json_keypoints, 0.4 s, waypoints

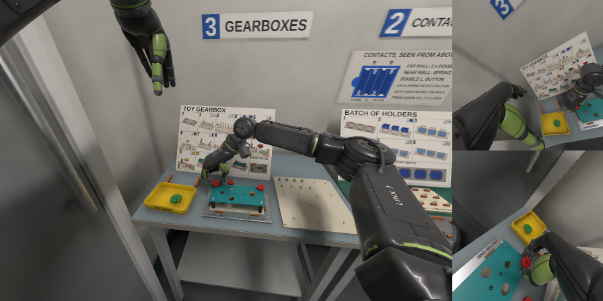R 522 -197 60, -2 -3 -100, 38 93 -3, 17, tips 13 30 124, 23 62 125, 6 63 125, -10 40 60, -21 40 54. L 523 -83 390, -1 0 -100, -94 34 1, 96, tips 15 12 123, 21 -106 124, 4 -106 125, -13 -107 121, -28 -104 102. Base. Camera 104 -41 446, 79 -37 -50, -42 -91 0
{"right": {"points": [524.7, -193.6, 179.4, 515.4, -214.1, 60.1, 529.3, -179.9, 58.9], "thumb": [13.2, 30.2, 123.7], "index": [23.4, 61.8, 124.9], "middle": [5.9, 62.6, 124.9], "ring": [-9.9, 39.8, 59.7], "little": [-21.2, 39.7, 53.9]}, "left": {"points": [524.2, -82.2, 510.5, 468.3, -63.1, 391.0, 577.6, -102.0, 390.0], "thumb": [14.7, 12.2, 123.0], "index": [21.4, -106.2, 124.1], "middle": [4.1, -105.9, 125.5], "ring": [-12.8, -107.3, 121.4], "little": [-28.4, -104.2, 102.4]}, "base": [0.0, 0.0, 0.000]}

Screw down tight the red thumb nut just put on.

{"right": {"points": [524.6, -194.0, 177.5, 511.5, -202.2, 57.9, 531.6, -191.4, 57.2], "thumb": [16.7, 46.7, 118.8], "index": [22.4, 55.7, 123.2], "middle": [5.8, 53.6, 121.9], "ring": [-10.0, 40.4, 57.9], "little": [-21.3, 40.7, 51.6]}, "left": {"points": [524.3, -82.0, 510.4, 468.4, -62.8, 390.9, 577.6, -101.8, 389.8], "thumb": [14.8, 11.5, 123.4], "index": [21.3, -105.9, 124.2], "middle": [4.1, -106.1, 125.5], "ring": [-12.7, -106.5, 121.4], "little": [-27.9, -103.4, 102.7]}, "base": [-0.2, 0.0, -0.001]}
